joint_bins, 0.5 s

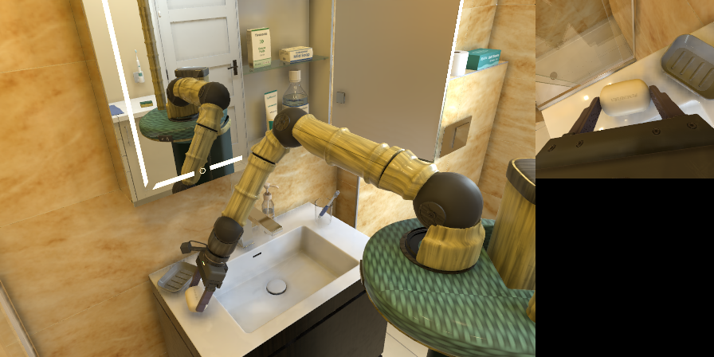R joints 41 77 33 95 62 -5 -129, 627 -99 55, 43 25 -87, 50 -86 0, 83. Torso joints 932. Camera 282 616 809, 16 -87 -46, -99 -15 -5

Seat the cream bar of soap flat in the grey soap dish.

126 123 126 130 130 130 130 171 128
